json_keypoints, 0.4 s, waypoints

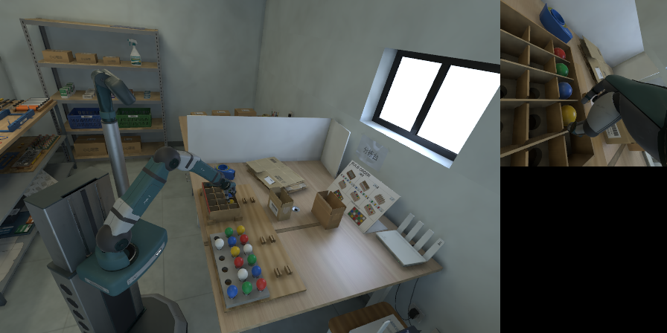R 252 627 865, 19 6 -98, 9 99 7, 31, tips 16 15 124, 15 78 125, 6 44 63. Base. Camera 692 -426 1761, -27 82 -51, 93 37 10
{"arm": {"points": [229.3, 620.1, 982.4, 249.4, 601.4, 862.8, 254.0, 652.4, 866.6], "thumb": [15.9, 14.9, 124.4], "index": [15.3, 78.0, 125.4], "middle": [6.4, 44.4, 62.7]}, "base": [0.0, 0.0, 0.000]}

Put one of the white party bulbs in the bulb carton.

{"arm": {"points": [264.8, 493.5, 999.9, 283.1, 464.6, 882.0, 292.8, 515.0, 882.3], "thumb": [14.9, 14.8, 124.4], "index": [15.3, 78.9, 125.4], "middle": [6.4, 43.1, 73.8]}, "base": [-0.1, 0.0, 0.000]}
